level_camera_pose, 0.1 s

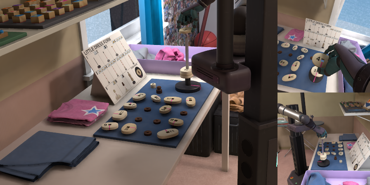R 198 465 1933, -20 91 -35, -87 0 50, 35, tips 15 13 124, 15 82 125, 6 44 65, -10 41 59, -22 40 53. Base. Camera 783, -3 37 93, 100 7 0
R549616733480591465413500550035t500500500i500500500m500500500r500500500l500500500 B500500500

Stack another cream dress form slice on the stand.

R550618733481591464412500548020t500506499i500493499m500500501
